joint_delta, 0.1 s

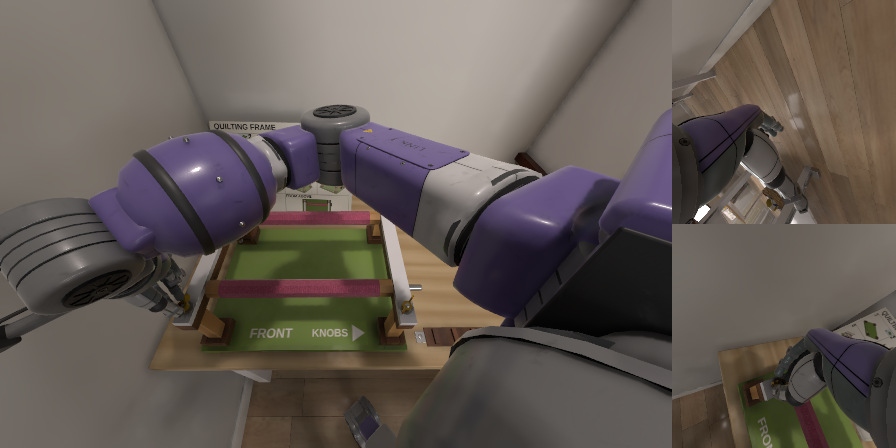R joints 103 14 -86 114 54 -98 94, 415 64 962, -19 -1 -98, 98 3 -19, 12, tips 16 31 124, 24 58 125, 6 58 123, -10 43 56. L joints 15 26 -96 32 97 -33 74, -195 247 483, -65 -65 -40, 31 -70 64, 96, tips 15 12 123, 21 -106 124, 4 -106 125, -13 -107 122. Torso joints 445. Base. Head -40 50. Camera 140 -49 1325, 49 -42 -76, -64 -76 0

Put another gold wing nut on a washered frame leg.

R523561502516558660190502t500500499i500501500m500501500r500500500 L498495504489505498490500 T501 B500500500
